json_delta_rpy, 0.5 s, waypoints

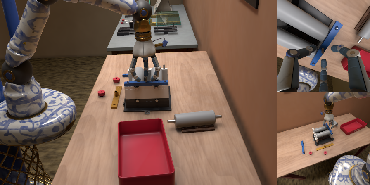R 494 210 145, 1 0 -100, 34 -94 0, 47, tips 0 -32 147, 27 16 146, -27 16 146. Base. Camera 934 -811 627, -38 81 -44, 92 39 -6

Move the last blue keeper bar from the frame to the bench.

{"arm": {"position": {"x": -0.4, "y": -0.6, "z": -21.8}, "index": {"index_x": 0.7, "index_y": -0.2, "index_z": 0.1}, "middle": {"middle_x": -0.8, "middle_y": 0.7, "middle_z": 0.2}}}
